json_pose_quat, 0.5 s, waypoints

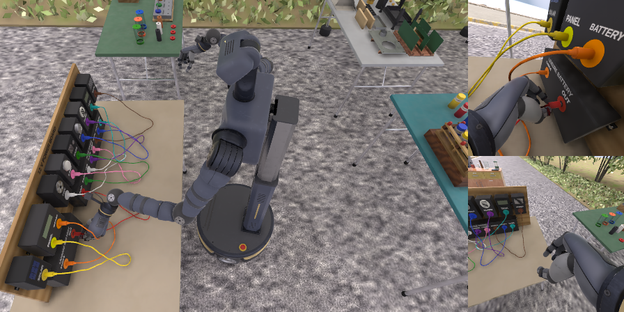R 400 -391 1117, 19 50 -85, 94 -34 0, 14, tips 15 26 124, 15 67 125, 7 44 75, -9 40 66, -21 39 60. L 629 451 850, 72 21 -66, 28 -96 -1, 0, tips 11 -38 123, 16 -59 126, 6 -44 72, -10 -40 64, -21 -39 57. Base. Camera -14 738 2057, 5 -56 -82, -98 -18 6
{"right": {"position": [0.400, -0.391, 1.117], "rotation": [0.158, -0.787, -0.551, -0.229], "gripper": 0.014, "thumb": [0.015, 0.026, 0.124], "index": [0.015, 0.067, 0.125], "middle": [0.007, 0.044, 0.075], "ring": [-0.009, 0.040, 0.066], "little": [-0.021, 0.039, 0.060]}, "left": {"position": [0.629, 0.451, 0.850], "rotation": [0.060, -0.901, -0.125, -0.411], "gripper": 0.000, "thumb": [0.011, -0.038, 0.123], "index": [0.016, -0.059, 0.126], "middle": [0.006, -0.044, 0.072], "ring": [-0.010, -0.040, 0.064], "little": [-0.021, -0.039, 0.057]}, "base": [0.000, 0.000, 0.000]}

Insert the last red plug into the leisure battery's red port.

{"right": {"position": [0.404, -0.391, 1.115], "rotation": [0.159, -0.787, -0.551, -0.227], "thumb": [0.014, 0.027, 0.124], "index": [0.015, 0.066, 0.125], "little": [-0.022, 0.039, 0.060]}, "left": {"position": [0.658, 0.449, 0.853], "rotation": [0.058, -0.899, -0.125, -0.416], "thumb": [0.016, -0.043, 0.123], "index": [0.018, -0.048, 0.123], "middle": [0.006, -0.044, 0.071]}}
